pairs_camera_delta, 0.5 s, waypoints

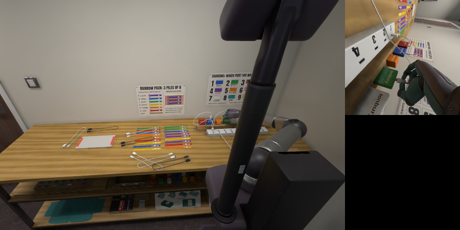R 458 6 1339, -8 -1 100, -100 0 -8, 2, tips 16 35 107, 18 58 108, 7 45 62, -10 43 56, -22 42 51. Base. Camera 823, 0 -85 -52

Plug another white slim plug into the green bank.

position x=-1 y=+4 z=+2 rotation rx=+0.6 ry=+4.1 rz=-6.5 grip=-2 thumb thumb_x=+3 thumb_y=+18 thumb_z=-10 index index_x=+4 index_y=-19 index_z=-14 middle middle_x=+0 middle_y=+0 middle_z=+0 ring ring_x=+0 ring_y=+0 ring_z=+0 little little_x=+0 little_y=+0 little_z=+0 | base forward=+0 left=+0 turn_left=+0.0
